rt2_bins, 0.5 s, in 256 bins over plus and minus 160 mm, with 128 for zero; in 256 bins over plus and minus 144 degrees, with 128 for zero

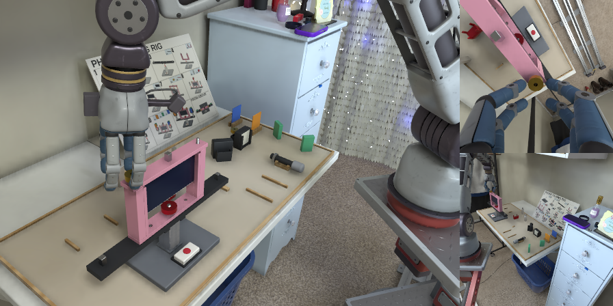R 940 0 1073, 10 1 -99, -8 100 0, 31, tips 18 -23 146, 18 24 147, -18 23 146, -18 -23 146. Base. Camera 940 519 1429, -28 -80 -52, -96 28 7

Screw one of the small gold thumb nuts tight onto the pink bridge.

0 123 136 126 128 128 166 192 128 128 128 128 128 128 128 128 128 128 128 128 128 128 128
